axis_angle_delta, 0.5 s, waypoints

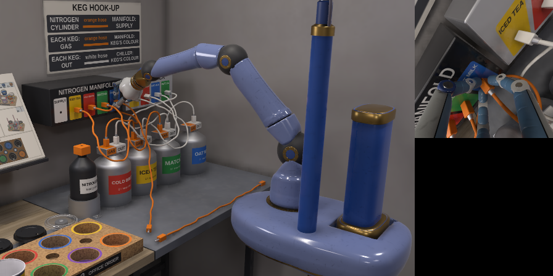R 806 10 338, 82 -15 -55, -56 -13 -82, 16, tips 0 -13 143, 16 8 145, -16 7 145. Base. Camera -569 1346 702, 56 -79 -26, -81 -58 2

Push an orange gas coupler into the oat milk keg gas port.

position: -5.8 1.0 5.8; rotation: -0.22 -0.97 0.06 0.1; gripper: 0.9; thumb: 0.0 0.1 -0.1; index: -1.0 -0.4 -0.5; middle: 0.9 -0.3 -0.5
base: 0.0 0.0 0.0
